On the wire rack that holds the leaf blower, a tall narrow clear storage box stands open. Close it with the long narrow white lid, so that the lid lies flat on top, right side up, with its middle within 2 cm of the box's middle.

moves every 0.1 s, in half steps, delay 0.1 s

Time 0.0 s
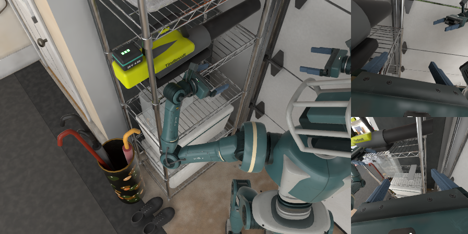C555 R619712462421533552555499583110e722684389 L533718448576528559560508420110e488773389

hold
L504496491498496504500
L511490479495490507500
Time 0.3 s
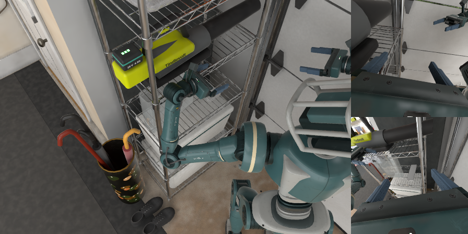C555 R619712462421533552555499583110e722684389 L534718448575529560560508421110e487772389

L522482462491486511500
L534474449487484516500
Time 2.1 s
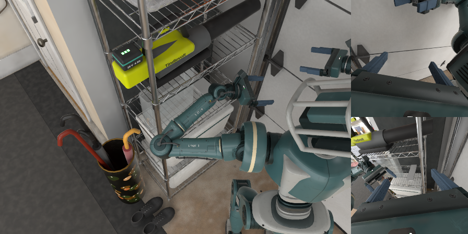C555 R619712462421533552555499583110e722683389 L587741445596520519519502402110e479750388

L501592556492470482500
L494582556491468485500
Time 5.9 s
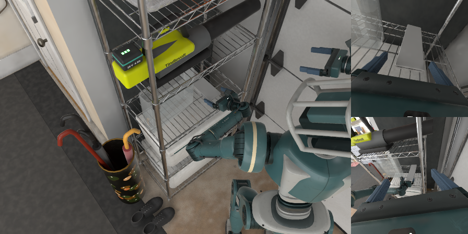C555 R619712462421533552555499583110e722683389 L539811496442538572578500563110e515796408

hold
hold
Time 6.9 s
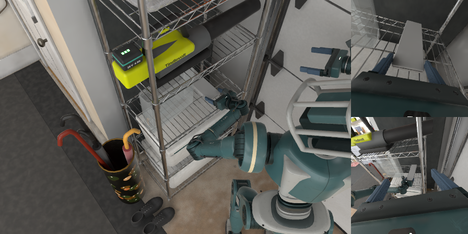C555 R619712461421533552555499583110e722683389 L539814499443542571578500562082e515795409

L500508500498502499490
hold
hold
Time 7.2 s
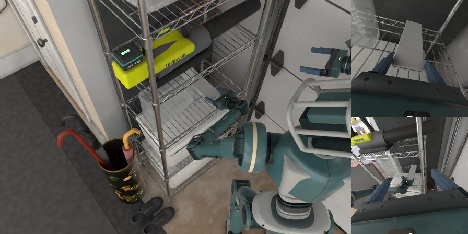C555 R619712461421533552555499583110e722683389 L539814499443542571578500562082e515795409

hold
L501494498
L502478496
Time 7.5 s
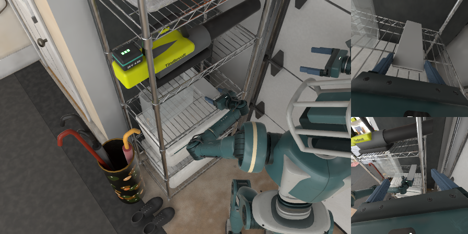C555 R619712461421533552555499583110e722683389 L539814499444542571578500562082e515795409

L505466493502504501500
L508466490504510502500
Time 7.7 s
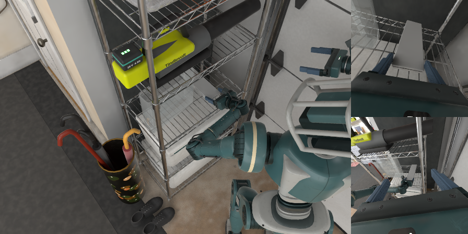C555 R619712462421533552555500583110e722683389 L539812499444543571579500562082e515795409

L511476494503520499500
L515484500499530497500
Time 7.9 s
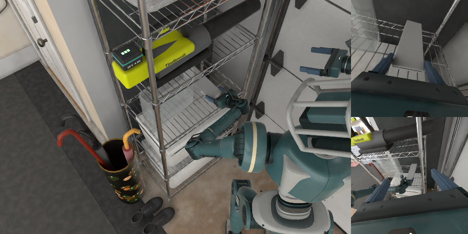C555 R619712462421533552555499583110e722683389 L540808498448541575582499558082e511793408

L518490503498534495500
L518490503498536495500
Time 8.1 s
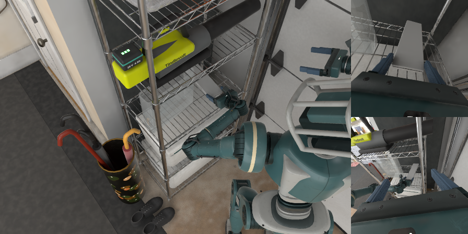C555 R619712462421533552555499583110e722683389 L541807498455542579586499550082e509792407

L517492505498536495500
L519492506500536496500
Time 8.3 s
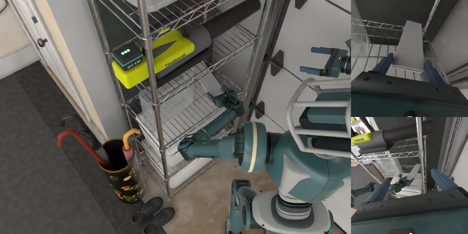C555 R619712462421533552555500583110e722683389 L543806498466544583592497539082e504788405

L519494506500536496500
L517496507502534496500
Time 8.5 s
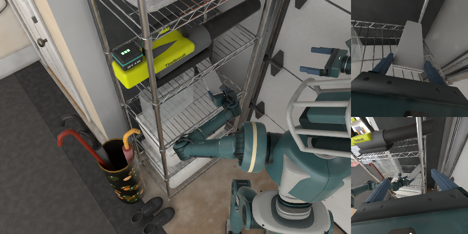C555 R619712462421533552555499583110e722683389 L545805499478545587596496526082e500784403

L515496506503534497500
L513498505506534496500
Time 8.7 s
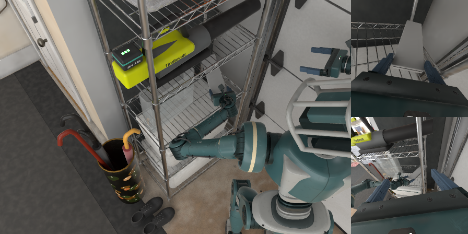C555 R619712462421533552555500583110e722683389 L547805500490545589599494514082e495780402

L511498505508534497500
L508500501508534497500
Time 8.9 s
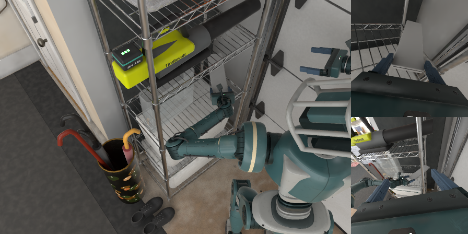C555 R619712462421533552555500583110e722683389 L549804500502543590600493501082e492775400

L503500497510532496500
L497500492513530495500
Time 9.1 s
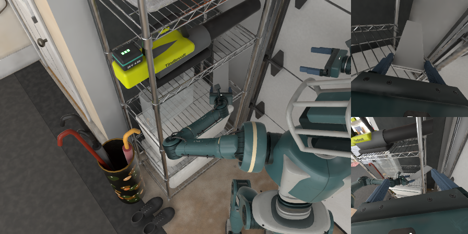C555 R619712462421533552555500583110e722683389 L550804500513541590599492489082e489771399

L491502485515528495500
L486502475515528495500
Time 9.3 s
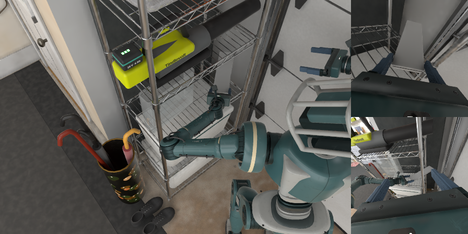C555 R619712462421533552555499583110e722683389 L549804500524536590597490478082e487768396

L477504460516524493500
L469504448517520496500
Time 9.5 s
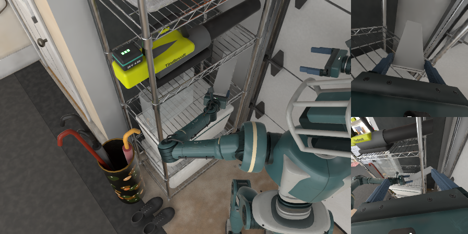C555 R619712462421533552555499583110e722683389 L548804497534531589594490468082e485767391

L460506438514514497500
L456504434513508499500
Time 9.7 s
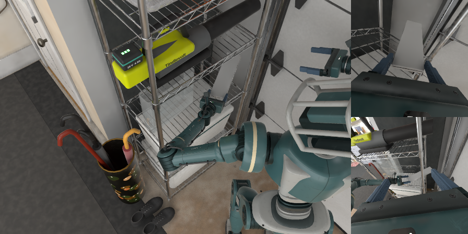C555 R619712462421533552555500583110e722683389 L545805492541525588591491460082e486770382

L461502441511504500500
L472500456
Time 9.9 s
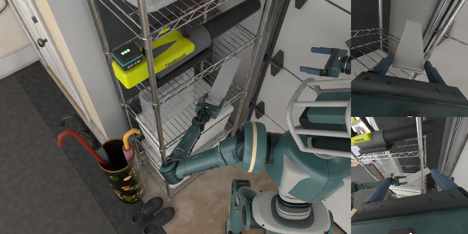C555 R619712462421533552555500583110e722683389 L540805485545521587589492456082e489775370

L487498479504500500500
L496498494
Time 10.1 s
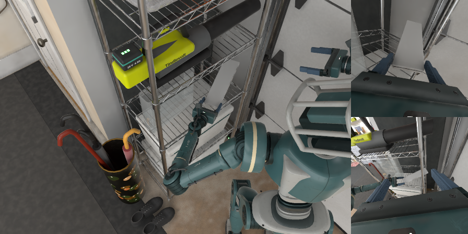C555 R619712461421533552555499583110e722683389 L537805480545519587589493455082e492777362

hold
hold
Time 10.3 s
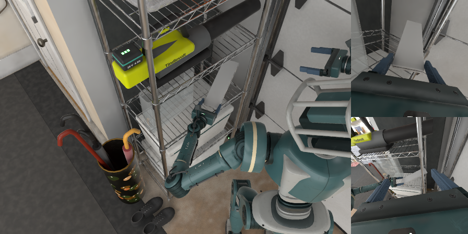C555 R619712462421533552555500583110e722683389 L537805479545518587589494455082e493778361

hold
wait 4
L495494487
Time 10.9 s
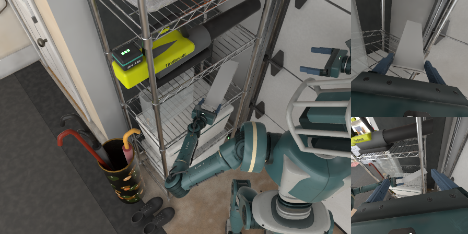C555 R619712462421533552555499583110e722683389 L537805479545518587589494455082e493778361

L485488468
L474484442499502502500
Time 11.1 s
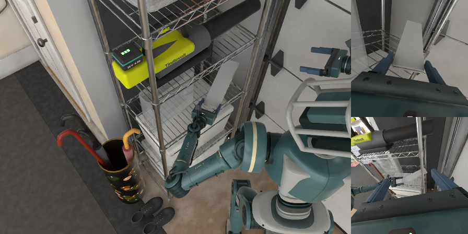C555 R619712462421533552555500583110e722683389 L536805479545518587589494455082e493777360

L465484421
L458490407
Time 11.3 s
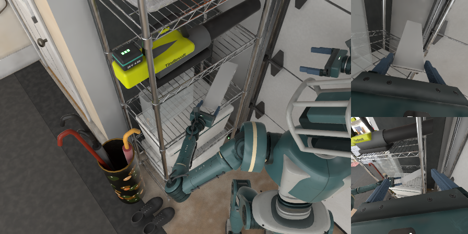C555 R619712462421533552555499583110e722683389 L534803473545518587589494455082e494775354

L453494399
L447500396
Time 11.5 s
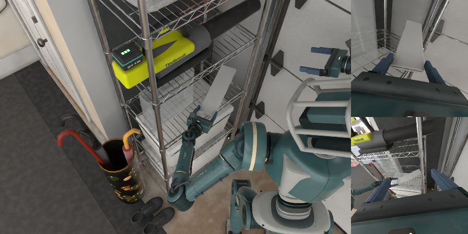C555 R619712462421533552555500583110e722683389 L528802461546519587589495455082e501771338

L447502398e583502413
L445504397e598516425
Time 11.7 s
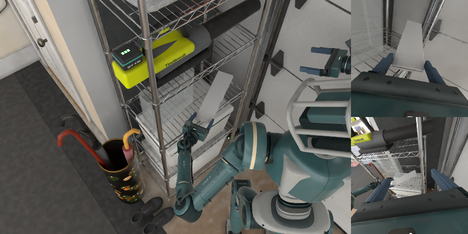C555 R619712462421533552555499583110e722683389 L524802453546519587589495454082e504771333

L447506396500500500500e601524442
L450508395e599528458
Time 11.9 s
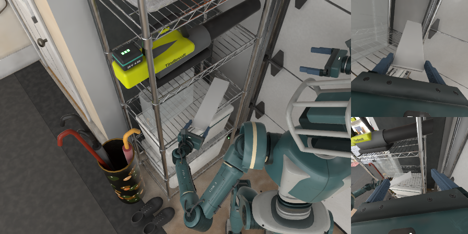C555 R619712462421533552555500583110e722684389 L518802442546519587589495455082e514772325

L452508396500500500500e590532474
L452506396498500499500e580530485
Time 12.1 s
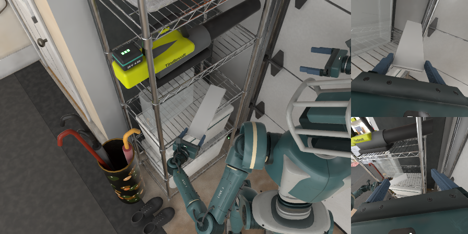C555 R619712462421533552555500583110e722683389 L513802431545519587589496454082e524774320

L453506394497500501500e567530495
L453508394497498501500e557530504
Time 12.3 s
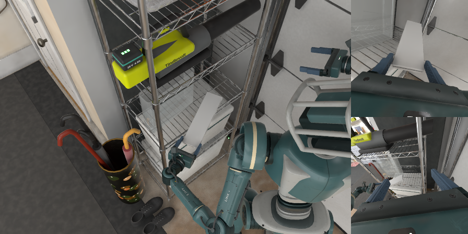C555 R619712462421533552555500583110e722684389 L507803417545520587589496455082e536778318

L454508395497496501500e546532510
L455508393497496501500e531528513
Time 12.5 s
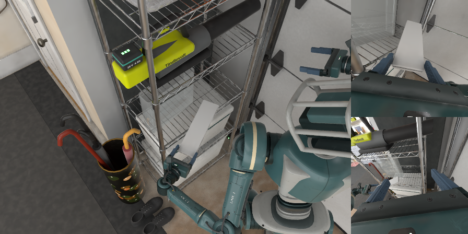C555 R619712462421533552555499583110e722684389 L503804409545522587589496455082e539780318

L457508394496496500500e514508503
L457508394496494500500
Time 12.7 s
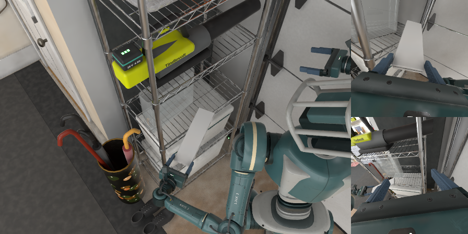C555 R619712462421533552555499583110e722684389 L497804395543523587590496457082e543782319

L458508392495494502500
L460508393497492503500
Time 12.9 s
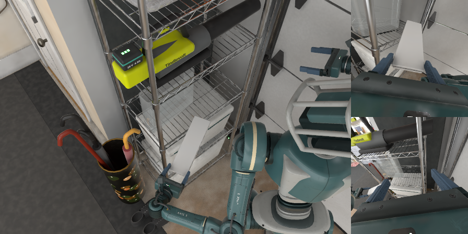C555 R619712462421533552555500583110e722683389 L494805387541525588591496458082e542781318

L461508393495490502500
L465506391494484504500
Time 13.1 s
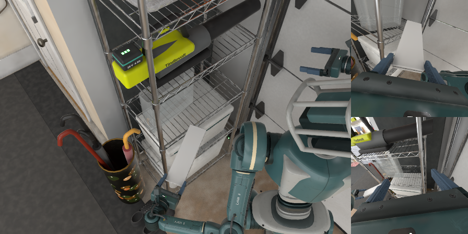C555 R619712462421533552555499583110e722683389 L489806375539527588592497461082e541778317

L465504391493480506500
L461496393491474505500
